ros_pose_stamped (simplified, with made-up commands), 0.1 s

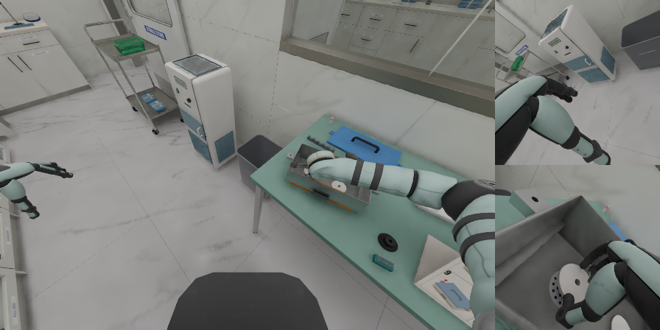R 544 -255 26, 6 1 -100, 86 -50 5, 30, tips 14 13 91, 12 73 95, 5 38 53. L 321 441 251, 0 -1 -100, -100 0 0, 81, tips 13 10 103, 18 -89 104, 3 -90 105. Base. Head 0 44. Camera 140 1 579, 62 0 -78, 0 -100 0
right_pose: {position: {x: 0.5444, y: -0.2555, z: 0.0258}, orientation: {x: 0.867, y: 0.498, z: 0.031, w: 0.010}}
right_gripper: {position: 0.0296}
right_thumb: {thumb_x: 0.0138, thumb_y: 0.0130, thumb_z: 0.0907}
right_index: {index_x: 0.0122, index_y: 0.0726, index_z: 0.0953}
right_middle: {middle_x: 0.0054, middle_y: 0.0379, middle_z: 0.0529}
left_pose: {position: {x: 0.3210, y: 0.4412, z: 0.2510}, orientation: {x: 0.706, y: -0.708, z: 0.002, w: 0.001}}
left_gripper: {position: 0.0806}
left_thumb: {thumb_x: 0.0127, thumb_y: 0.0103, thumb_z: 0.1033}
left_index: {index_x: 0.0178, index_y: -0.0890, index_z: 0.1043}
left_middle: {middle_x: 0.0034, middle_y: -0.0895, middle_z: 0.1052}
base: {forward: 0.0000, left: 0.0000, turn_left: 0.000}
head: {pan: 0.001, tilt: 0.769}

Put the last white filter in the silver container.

right_pose: {position: {x: 0.5432, y: -0.2550, z: 0.0164}, orientation: {x: 0.867, y: 0.498, z: 0.032, w: 0.009}}
right_gripper: {position: 0.0149}
right_thumb: {thumb_x: 0.0138, thumb_y: 0.0193, thumb_z: 0.0896}
right_index: {index_x: 0.0130, index_y: 0.0646, index_z: 0.0942}
right_middle: {middle_x: 0.0054, middle_y: 0.0379, middle_z: 0.0528}
left_pose: {position: {x: 0.3207, y: 0.4411, z: 0.2511}, orientation: {x: 0.706, y: -0.708, z: 0.002, w: 0.001}}
base: {forward: 0.0000, left: 0.0002, turn_left: 0.000}
